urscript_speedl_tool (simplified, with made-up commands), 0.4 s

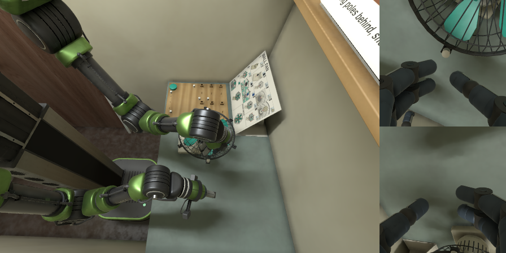R 49 681 108, 34 94 6, -93 32 20, 30, tips 0 -24 146, 12 23 147, -12 23 147. L 86 618 248, -9 99 -4, 93 10 35, 14, tips 0 16 146, 12 -15 147, -12 -15 147. Base. Camera 877, 0 86 51, 100 0 0

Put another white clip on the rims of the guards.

right: speedl(in_tool([-0.008, -0.023, -0.068, 0.00, 0.00, 0.00]), a=5)
right: rq_move(194)
right: set_thumb([0.000, 0.000, 0.000])
right: set_index([0.000, 0.000, 0.000])
right: set_middle([0.000, 0.000, 0.000])
left: speedl(in_tool([-0.001, -0.008, -0.071, 0.00, 0.00, 0.00]), a=5)
left: rq_move(225)
left: set_thumb([0.000, 0.000, 0.000])
left: set_index([0.000, 0.000, 0.000])
left: set_middle([0.000, 0.000, 0.000])
set_base([0.000, 0.000, 0.000])
